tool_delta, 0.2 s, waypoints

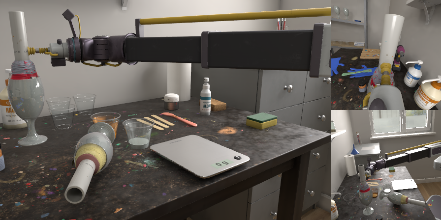R -352 58 779, -91 0 -40, -37 -38 85, 0. Camera 328, 0 27 96, 100 0 0

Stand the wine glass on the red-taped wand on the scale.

R547516496500500500500
